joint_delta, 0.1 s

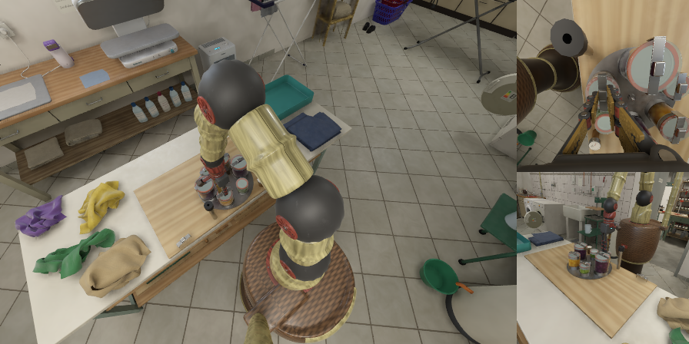R joints -4 12 39 107 0 22 92, 470 30 136, -1 0 -100, 100 3 -1, 17. Torso joints 327. Camera 32 151 1003, 42 -31 -85, -59 -80 0

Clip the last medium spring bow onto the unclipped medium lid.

R499509505495501490500491
